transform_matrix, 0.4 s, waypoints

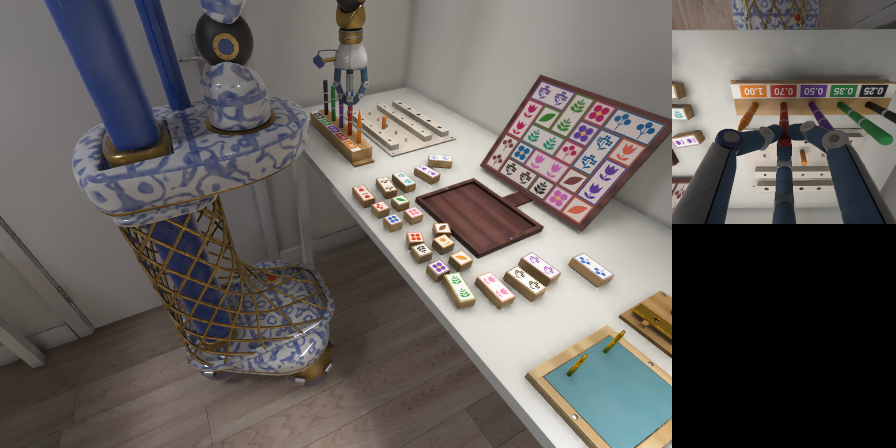R 369 49 943, 1 0 -100, 49 87 1, 6, tips 0 -10 143, 10 6 144, -10 6 144. Base. Camera -57 -796 1312, 31 69 -65, 91 -42 -2
matrix: -0.873 0.487 0.008 0.369 0.487 0.873 0.003 0.049 -0.005 0.007 -1.000 0.943; gripper: 0.006; thumb: 0.000 -0.010 0.143; index: 0.010 0.006 0.144; middle: -0.010 0.006 0.144
base: 0.000 0.000 0.000

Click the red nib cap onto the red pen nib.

matrix: -0.873 0.487 0.005 0.369 0.487 0.873 0.002 0.049 -0.003 0.004 -1.000 0.929; gripper: 0.045; thumb: 0.000 0.023 0.116; index: -0.030 -0.017 0.099; middle: 0.030 -0.018 0.099
